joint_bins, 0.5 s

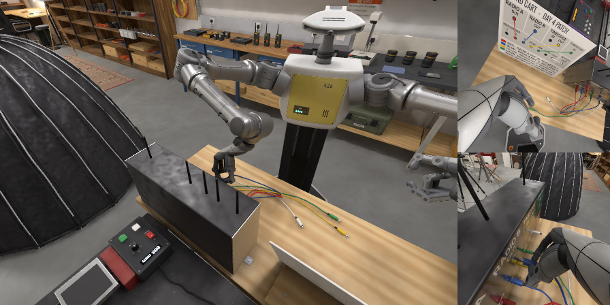R joints 100 59 -94 103 -99 95 1, 613 -235 1010, 48 9 -87, -29 -92 -25, 1, tips 18 38 122, 19 62 124, 7 48 68, -12 47 60. L joints 74 72 -50 78 -60 92 -113, 589 243 1184, -45 -75 -49, -64 -11 76, 13, tips 16 -30 122, 18 -72 124, 6 -46 80, -11 -43 71. Torso joints 683. Base. Camera 1086 -17 1576, -71 -29 -64, -36 93 -3

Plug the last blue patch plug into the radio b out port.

127 128 128 126 127 128 126 0 127 128 129 128 128 128 128 128 128 128 128 128 128 128 128 128 128 128 128 31 128 128 128 128 128 128 128 128 128 128 128 128 128 128 128 128
